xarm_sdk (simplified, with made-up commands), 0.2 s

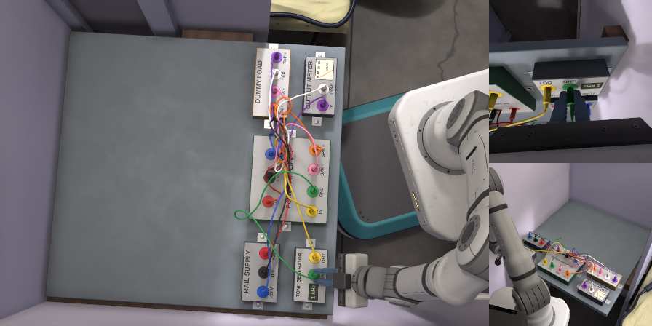R 429 216 65, 61 -19 -77, 29 96 -1, 11. Base. Camera 551 51 1427, -2 -9 -100, -96 27 -1
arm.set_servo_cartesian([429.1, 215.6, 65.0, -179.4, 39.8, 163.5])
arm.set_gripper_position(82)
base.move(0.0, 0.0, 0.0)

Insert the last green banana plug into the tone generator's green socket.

arm.set_servo_cartesian([429.1, 215.6, 54.5, -179.4, 39.5, 163.6])
arm.set_gripper_position(0)
base.move(-0.1, 0.0, 0.0)
